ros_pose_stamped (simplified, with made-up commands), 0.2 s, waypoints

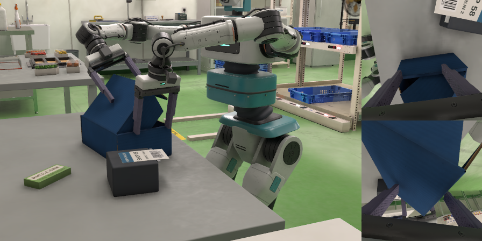R 573 39 198, -20 71 -68, -96 1 29, 115. L 571 191 110, 0 -24 -97, 100 -1 0, 100. Base. Camera 1236 1295 473, -55 -79 -26, -82 57 0
right_pose: {position: {x: 0.5733, y: 0.0391, z: 0.1983}, orientation: {x: -0.603, y: 0.690, z: 0.363, w: 0.172}}
right_gripper: {position: 0.1150}
left_pose: {position: {x: 0.5707, y: 0.1908, z: 0.1100}, orientation: {x: 0.707, y: 0.697, z: -0.086, w: 0.085}}
left_gripper: {position: 0.1003}
base: {forward: 0.0000, left: 0.0000, turn_left: 0.000}

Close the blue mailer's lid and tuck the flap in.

right_pose: {position: {x: 0.5747, y: 0.0388, z: 0.1875}, orientation: {x: -0.619, y: 0.681, z: 0.334, w: 0.204}}
right_gripper: {position: 0.0973}
left_pose: {position: {x: 0.5709, y: 0.1903, z: 0.1043}, orientation: {x: 0.707, y: 0.697, z: -0.085, w: 0.085}}
